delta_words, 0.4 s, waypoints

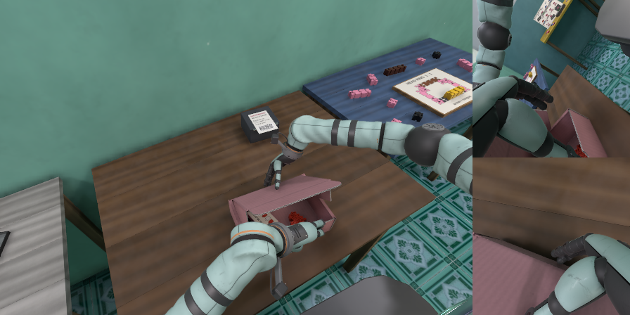R 77 660 465, -32 56 -77, -24 74 63, 81, tips 13 -11 103, 18 89 104, 4 89 105. L 127 573 244, 18 95 25, -87 27 -40, 74, tips 13 4 105, 18 -83 106, 3 -83 106. Base. Camera 768, -4 75 66, 100 5 0

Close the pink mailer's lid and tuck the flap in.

R right 0t500501500i500499500m500500500 L right 19 up 58 away 6 tipnear 22 ccw 1 tipright 14 open 1t500501500i500500500m500500500 B500500500
